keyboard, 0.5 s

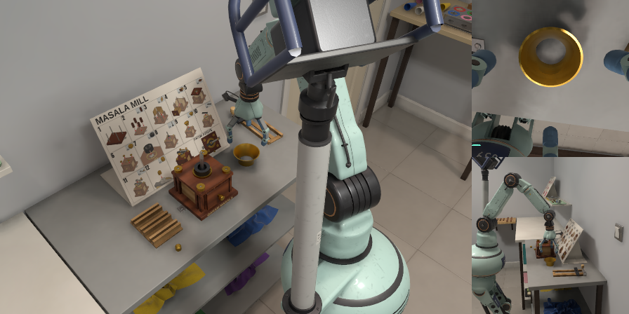R 54 928 1099, 0 100 -1, 91 1 42, 110, tips 0 -63 147, 54 31 146, -55 31 147. Base. Camera 1049, 1 68 73, 100 -2 0

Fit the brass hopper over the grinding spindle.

> d1 f24 w1
